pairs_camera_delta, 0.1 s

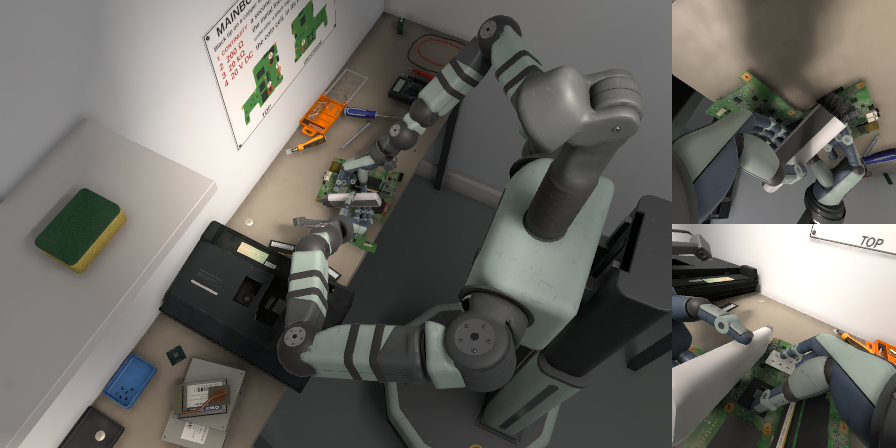R 34 -76 1419, -17 88 44, -94 -28 20, 46, tips 13 -1 106, 16 77 107, 5 38 53, -9 36 47. L 50 -52 1363, 26 -81 52, -41 -58 -70, 37, tips 11 -13 105, 18 -61 105, 3 -62 105, -11 -63 103. Base. Camera 1971, -4 -49 -87

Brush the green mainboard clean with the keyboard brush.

R: position x=+2 y=+3 z=+6 rotation rx=+0.0 ry=+1.1 rz=-0.6 grip=-15 thumb thumb_x=+0 thumb_y=+15 thumb_z=+2 index index_x=-2 index_y=-11 index_z=+1 middle middle_x=+0 middle_y=+0 middle_z=+0 ring ring_x=+0 ring_y=+0 ring_z=+0 | L: position x=+12 y=+4 z=-2 rotation rx=-0.1 ry=+0.2 rz=-0.1 grip=-15 thumb thumb_x=+3 thumb_y=-21 thumb_z=-4 index index_x=-1 index_y=+10 index_z=-2 middle middle_x=+1 middle_y=+7 middle_z=-2 ring ring_x=+0 ring_y=+3 ring_z=+0 | base forward=+0 left=+0 turn_left=+0.0
